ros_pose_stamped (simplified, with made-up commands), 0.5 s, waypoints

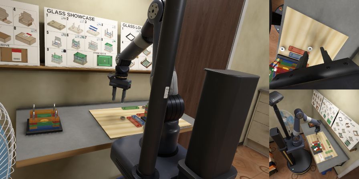R 427 12 135, 1 1 -100, 78 63 1, 44. Base. Camera -428 488 463, 80 -54 -26, -52 -84 14
pose: {position: {x: 0.4271, y: 0.0119, z: 0.1350}, orientation: {x: 0.432, y: 0.902, z: 0.006, w: 0.004}}
gripper: {position: 0.0440}
base: {forward: 0.0000, left: 0.0000, turn_left: 0.000}

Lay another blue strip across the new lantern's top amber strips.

pose: {position: {x: 0.4309, y: -0.1826, z: 0.1050}, orientation: {x: 0.237, y: 0.971, z: 0.001, w: 0.004}}
base: {forward: 0.0001, left: 0.0000, turn_left: 0.000}
